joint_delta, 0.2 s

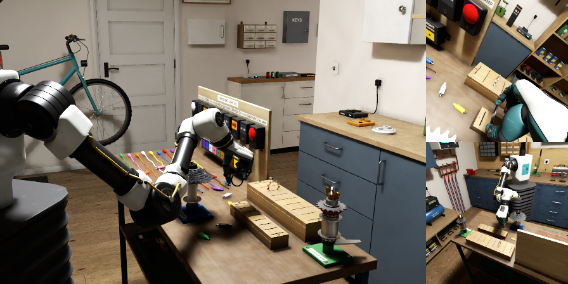R joints 24 33 98 8 -90 48, 517 -477 127, 9 5 -99, 66 -75 3, 24, tips 15 19 125, 15 73 126, 7 43 70, -10 40 63, -21 39 57. Torso joints 378. Base. Camera -752 -785 581, 93 28 -25, 29 -96 1

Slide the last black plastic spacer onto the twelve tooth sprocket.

R562423468365421399485t500502500i500497500m500500501r500500500l500500500
